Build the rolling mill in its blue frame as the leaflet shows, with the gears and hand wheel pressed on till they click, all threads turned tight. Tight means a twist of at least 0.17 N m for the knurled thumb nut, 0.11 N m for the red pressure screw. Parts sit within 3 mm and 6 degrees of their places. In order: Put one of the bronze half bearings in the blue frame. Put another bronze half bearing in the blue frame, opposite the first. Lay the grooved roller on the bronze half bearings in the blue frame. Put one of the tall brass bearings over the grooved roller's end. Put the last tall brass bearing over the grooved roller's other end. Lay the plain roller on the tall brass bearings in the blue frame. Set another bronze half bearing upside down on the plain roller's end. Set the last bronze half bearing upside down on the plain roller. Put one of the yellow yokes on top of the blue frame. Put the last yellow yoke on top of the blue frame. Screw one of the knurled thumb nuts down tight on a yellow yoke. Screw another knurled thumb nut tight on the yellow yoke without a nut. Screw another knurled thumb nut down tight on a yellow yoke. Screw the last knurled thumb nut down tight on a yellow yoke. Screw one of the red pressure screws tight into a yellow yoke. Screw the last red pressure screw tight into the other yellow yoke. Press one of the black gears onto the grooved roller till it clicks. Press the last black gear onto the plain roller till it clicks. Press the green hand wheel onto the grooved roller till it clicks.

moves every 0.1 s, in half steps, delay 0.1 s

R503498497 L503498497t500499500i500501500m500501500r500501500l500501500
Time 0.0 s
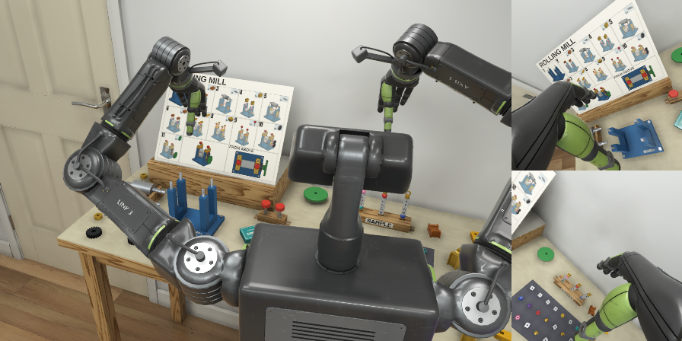C530 R578604493500600500514500599096t515488623i521606624m504606625r487607622l472604602e630581422 L465616511500600500485500401096t515512623i521394624m504394625r487393622l472396602e421616445

L507504492500510500500t500489501i500512501m500512500r500512500l500509505
L513518483500524500500t500488501i500514501r500512500l500508504
L521530473500538500500t500486501i500513500m500512500r500512500
L525538466500548500500t500487500i500512500m500512500r500512500l501511503
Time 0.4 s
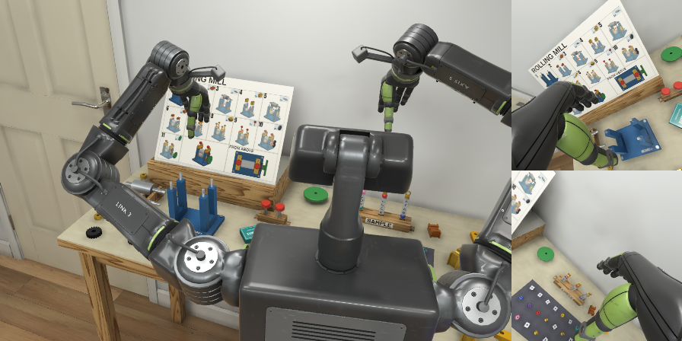C530 R578604493500600500514500599096t515488623i521606624m504606625r487607622l472604602e630581422 L467619509500600500473500404080t515501624i521407625m504405625r487404622l472404607e420618444

L528546462500554500500t500488500i500512500m500512500r500512500l500513502
L530550461500558500500t500488500i500512500m500512500r500512500l500512501
L532552457501562498500t500490500i500505500m500511500r500511500l500507499
L532552457501564498500t500497500i500505500m500505500r500505500l500501499
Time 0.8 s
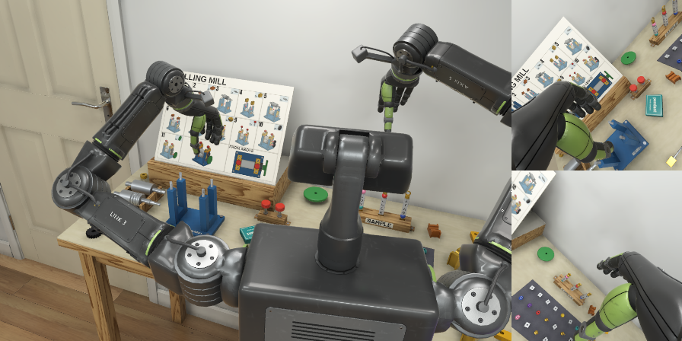C530 R578604493500600500514500599096t515488623i521606624m504606625r487607622l472604602e630581422 L473629502500600500437500423050t515486625i521422625m504419625r488419622l473420610e415624440

L532550457500564500500t500498500m500504500r500504500l500502500
L534552458500564500500t500501500i500501500m500501500
L534552458500562500500t501485497i500507499m500505499e497514497
L534552458500562500500t500499500i500501500m500501500
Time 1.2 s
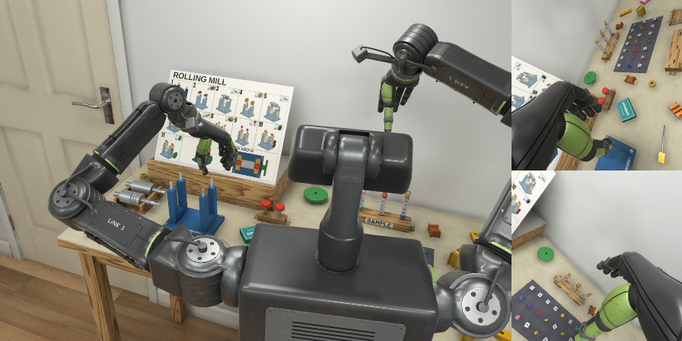C530 R578604493500600500514500599096t515488623i521606624m504606625r487607622l472604602e630581422 L480641493500600500408500460043t515483624i521425625m504425625r488425622l473422609e413630438

L531552459500562500500t501484497i500509499m500505499
L531554459500564500500t499505501i500497500m500499500
L534550458500564500500
L534550458500562500500
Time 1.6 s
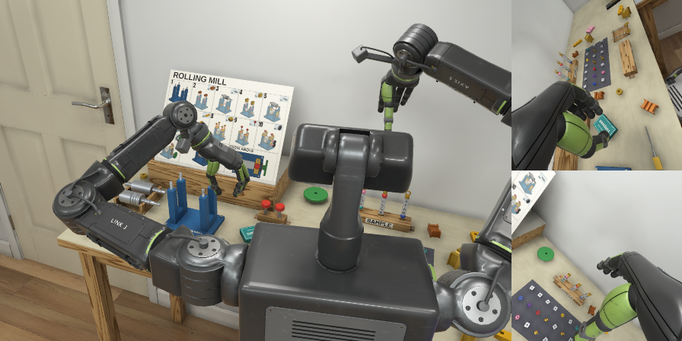C530 R578604493500600500514500599096t515488623i521606624m504606625r487607622l472604602e630580422 L486653485500600500400500506031t515475624i521429625m504427625r488425622l473423610e414633440

L534552458500562500500
L532552457500562500500e526516533
L532552457500564500500e528518533
L531552459500564500500e533520537
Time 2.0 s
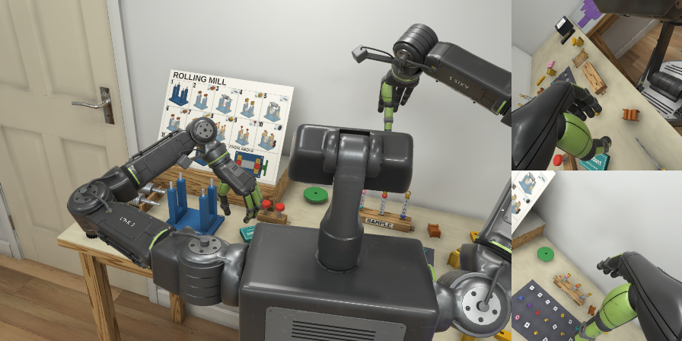C530 R578604493500600500514500599096t515488623i521606624m504606625r487607622l472604602e630580422 L493664477500600500413500550040t515480624i521425625m504426625r488425622l473423610e418637446

L531550459500560500500e533522535
L528546462500556500500e534524533
L524546470500544500500e531520528
L515550477499530502500
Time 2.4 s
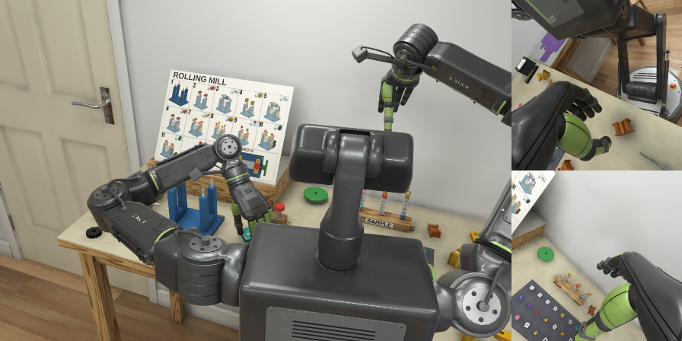C530 R578604493500600500514500599096t515488623i521606624m504606625r487607622l472604602e630580422 L499675469500600500443500582040t515480624i521425625m504426625r488425622l473423610e425642453

L508548488500516500500
L504544495500506500500
R499498498 L501532496
hold
